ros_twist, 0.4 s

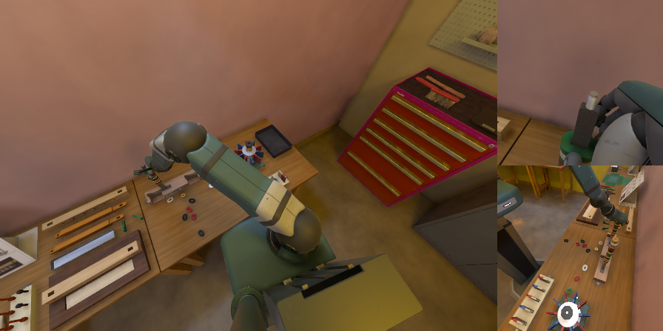R 578 475 227, -5 50 -86, 99 10 0, 14, tips 17 25 107, 17 65 108, 7 44 69. Base. Camera 5 150 978, 51 -18 -84, -33 -94 0

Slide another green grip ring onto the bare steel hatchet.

twist: {linear: {x: -0.005, y: -0.076, z: -0.010}, angular: {x: 0.06, y: 0.00, z: -0.13}}
gripper: {position: 0.024}
thumb: {thumb_x: -0.001, thumb_y: -0.016, thumb_z: 0.000}
index: {index_x: -0.003, index_y: 0.022, index_z: -0.001}
middle: {middle_x: 0.000, middle_y: 0.000, middle_z: 0.003}
cmd_vel: {linear: {x: 0.000, y: 0.000}, angular: {z: 0.000}}
